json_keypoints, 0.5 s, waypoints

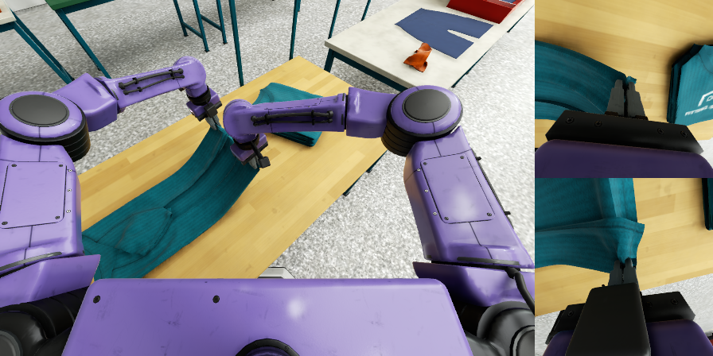R 484 40 951, 10 -10 -99, 67 -73 14, 6. L 653 193 952, 9 -10 -99, 67 -73 14, 8. Base. Head 0 60. Camera 117 1 1489, 50 0 -87, 0 -100 0
{"right": {"points": [472.7, 53.0, 1069.8, 475.5, 50.0, 949.1, 492.9, 30.9, 952.8]}, "left": {"points": [642.5, 205.0, 1070.9, 662.9, 182.3, 954.0, 644.0, 203.0, 950.1]}, "base": [0.0, 0.0, 0.000], "head": [0.000, 1.048]}

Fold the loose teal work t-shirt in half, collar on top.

{"right": {"points": [488.8, 35.7, 1145.4, 502.8, 19.9, 1026.5, 520.6, 0.4, 1034.4]}, "left": {"points": [658.4, 187.3, 1147.0, 690.1, 151.8, 1035.9, 671.6, 172.1, 1027.9]}}
